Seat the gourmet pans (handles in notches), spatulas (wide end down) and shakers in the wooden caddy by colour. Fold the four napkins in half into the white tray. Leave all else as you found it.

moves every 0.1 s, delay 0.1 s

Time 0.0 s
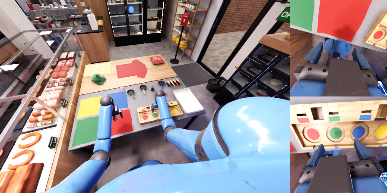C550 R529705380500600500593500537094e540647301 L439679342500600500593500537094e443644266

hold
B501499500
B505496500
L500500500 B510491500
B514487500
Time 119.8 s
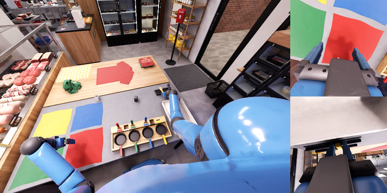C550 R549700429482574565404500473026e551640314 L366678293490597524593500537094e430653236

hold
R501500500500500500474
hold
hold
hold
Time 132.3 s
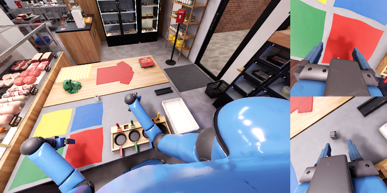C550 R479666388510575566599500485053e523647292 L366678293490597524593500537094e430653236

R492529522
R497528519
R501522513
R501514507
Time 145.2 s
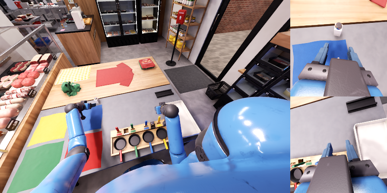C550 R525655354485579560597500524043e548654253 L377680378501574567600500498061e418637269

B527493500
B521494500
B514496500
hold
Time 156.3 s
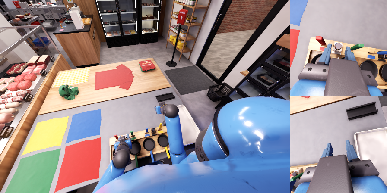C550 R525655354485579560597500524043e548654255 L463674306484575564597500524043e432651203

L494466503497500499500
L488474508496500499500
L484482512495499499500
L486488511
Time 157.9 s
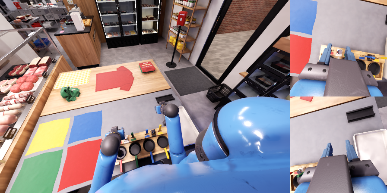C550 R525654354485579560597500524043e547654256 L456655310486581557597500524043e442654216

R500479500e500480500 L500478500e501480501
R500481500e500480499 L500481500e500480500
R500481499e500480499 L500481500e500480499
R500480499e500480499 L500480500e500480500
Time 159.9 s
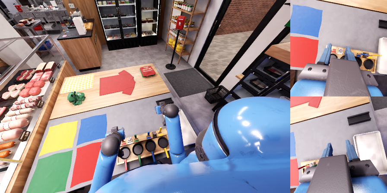C550 R525655354485579560597500524043e548654255 L456656310486581557597500524043e442654215

B488539494
B487542493
B485544493
B484546492
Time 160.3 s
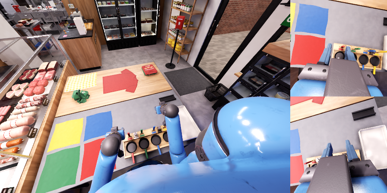C550 R525655354485579560597500524043e549654257 L456656310486581557597500524043e444654216

B484548492
B485548492
B485547493
B485545493
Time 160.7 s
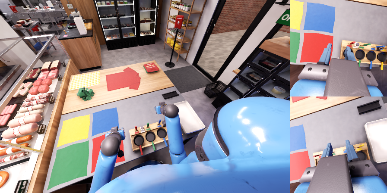C550 R525655354485579560597500524043e550654257 L456656311486581557597500524043e444654217

B486543493
B487539494
B489534495
B490529495
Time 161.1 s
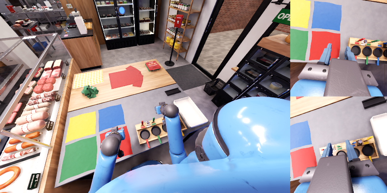C550 R525655354485579560597500524043e550654257 L456656310486581557597500524043e444654216

B492524496
B494518497
B496511498
B498505499
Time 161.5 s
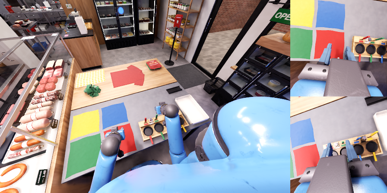C550 R525655354485579560597500524043e549654256 L456656311486581557597499524043e443654216

hold
hold
hold
hold
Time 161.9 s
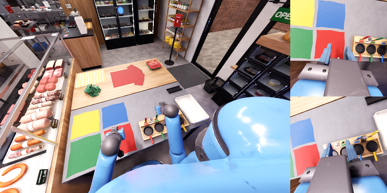C550 R525655354485579560597500524043e547654255 L456656310486581557597500524043e442654214

hold
R493502496499497499500 L494503499499497499500
R488506494498494498500 L490508499498494498500
R481511491496490497500 L485513500496490497500
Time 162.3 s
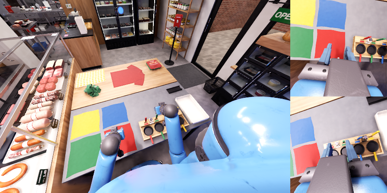C550 R523656353484580558596499527043e548654255 L455657310485582556596499527043e442654215

R474515488494486496500 L479516500495486496500
R471516487494485495500 L477518500494485496500
R471516487494485495500 L477519499494485496500
R471515486493485496500 L476519499494485496500
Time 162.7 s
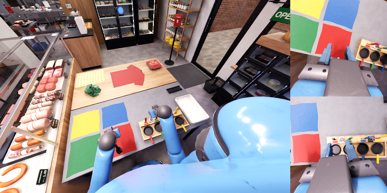C550 R512662348479585548589496546043e549654256 L446665310480587546589496546043e443654215

R471515485493484496500 L476518499494485496500
R472515486494484496500 L477518499494485496500
R472515486494485496500 L478518499494485496500
R472516486494485495500 L478518499495485496500
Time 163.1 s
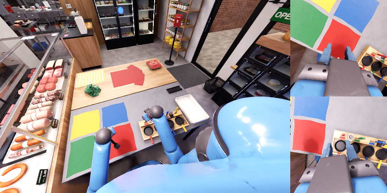C550 R499669342475591534575495566043e548655260 L435673310477592533576496565043e445655218

R472515487494485495500 L478518498495485496500
R473515486493485496500 L478518498494485495500
R474515486494485496500 L479518499494485495500
R477517488495485496500 L482518499495485496500
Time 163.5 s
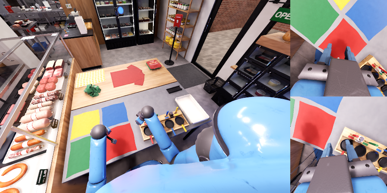C550 R486677335477595518555498583043e544655266 L425683309478596517556498583043e446655225

R480517490496484495500 L486517500496485496500
R484519492497484495500 L491518500498485496500
R487520494498484495500 L494518500499485496500
R489520495499484495500 L497518499499484495500
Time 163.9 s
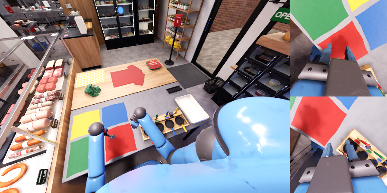C550 R479685331480598509536498593043e541654269 L420690309481598509538499593043e445655227

R489520496500484495500 L498517500500484495500
R490521496500484495500 L499518500500485495500
R490521496500484495500 L499518500500485495500
R490520496499484495500 L499518500499484495500
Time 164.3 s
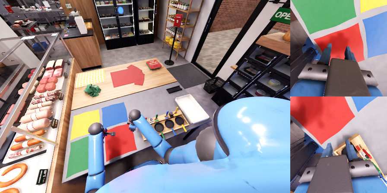C550 R474694330487599505512497599043e538654272 L419698309487599505515497599043e444655229

R490520496499484495500 L499517501499484495500
R490520496500484495500 L498517501500484496500
R490521497500485495500 L499518500500484496500
R491522496499485496500 L499519500500485495500
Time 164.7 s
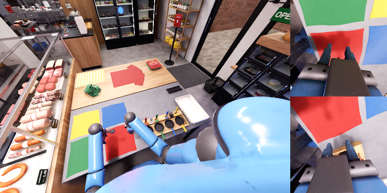C550 R470703328494600502487498599043e534653274 L419706309493600501489498599043e444654231

R492523497500486496500 L499520501500486495500
R494528498500489497500 L499524501500488497500
R495533499500493498500 L500528501500491498500
R498534499500496499500 L500531500500495498500
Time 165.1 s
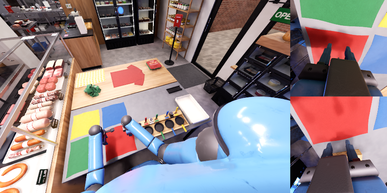C550 R467715327499600500469500595043e530652277 L418716309499600500470500595043e443654233

R499532499 L500530500
R500524500 L500523499
R500515500 L500514500
R500507499 L500506500
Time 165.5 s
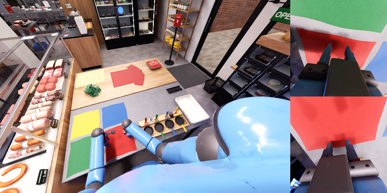C550 R466728327500600500467500594043e528652278 L418728309500600500467500594043e442654235

hold
hold
hold
hold
L500500500500499500500
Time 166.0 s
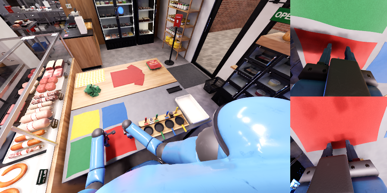C550 R466729326500600500467500594043e528652278 L418729309500600500467500594043e442654235

R501501500 L500501500
R501503500 L500503500
R501506500 L501506499
R500508500500499500500 L501508499
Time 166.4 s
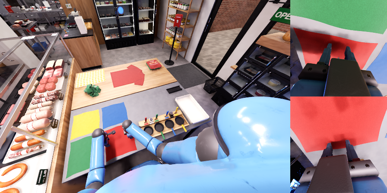C550 R466730326500600500467500594043e528652278 L418730309500600500466500594043e442654235

R501507500 L501508499500499501500
R501505500 L501505499
R500503500 L501503499
hold
